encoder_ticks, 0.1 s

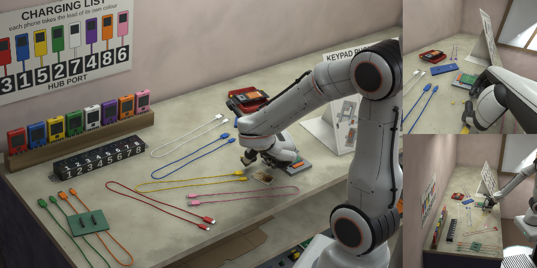R joints 15 2 140 -83 53 149, 441 -268 19, 38 -20 -91, -42 -91 2, 5, tips 24 47 155, 25 87 157, 9 61 105, -14 57 94, -30 55 84. Torso joints 422. Camera -144 1156 1139, 39 -72 -57, -85 -52 8
2223,2071,3643,1101,2648,3738,5,24,47,155,25,87,157,9,61,105,-14,57,94,-30,55,84,422

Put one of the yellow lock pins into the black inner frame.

2185,2123,3594,1131,2750,3775,5,24,47,155,25,86,157,9,61,105,-14,58,93,-30,55,85,422
